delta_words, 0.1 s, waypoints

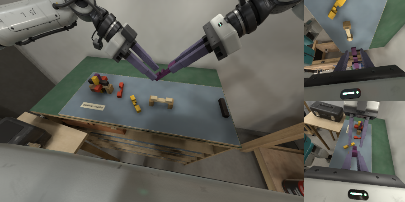R 76 209 307, -70 71 10, 15 0 99, 19. L 8 241 318, 69 71 -10, 16 -1 99, 46. Base. Head 9 53. Camera 435, 0 80 60, 100 0 0

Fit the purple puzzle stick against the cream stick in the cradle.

R left 7 down 17 tipaway 2 ccw 19 tipright 9 close 19 L left 89 down 6 away 38 tipaway 4 cw 7 tipleft 10 B500500500 E501497
